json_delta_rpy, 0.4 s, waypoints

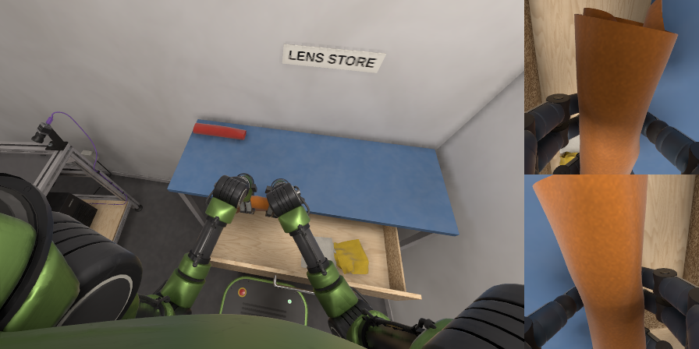R 424 28 906, 1 15 -99, -100 4 0, 33, tips 0 -25 145, 12 24 146, -12 27 147. L 423 110 906, 0 -16 -99, 100 3 0, 33, tips 0 25 145, 12 -24 146, -12 -26 147. Base. Camera 99 12 1670, 51 9 -86, 17 -99 0

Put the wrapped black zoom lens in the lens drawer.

{"right": {"position": {"x": -49.6, "y": 9.7, "z": -71.2}, "rotation": {"roll": 0.1, "pitch": 0.2, "yaw": 0.0}, "grip": 0.15, "thumb": {"thumb_x": 0.0, "thumb_y": 10.3, "thumb_z": -2.7}, "index": {"index_x": 0.0, "index_y": -7.1, "index_z": -2.0}, "middle": {"middle_x": 0.0, "middle_y": -10.7, "middle_z": -2.9}}, "left": {"position": {"x": -50.2, "y": 9.6, "z": -71.1}, "rotation": {"roll": 0.0, "pitch": 0.2, "yaw": 0.0}, "grip": 0.14, "thumb": {"thumb_x": 0.0, "thumb_y": -4.1, "thumb_z": -1.0}, "index": {"index_x": 0.0, "index_y": 3.1, "index_z": -0.9}, "middle": {"middle_x": 0.0, "middle_y": 5.0, "middle_z": -1.1}}}
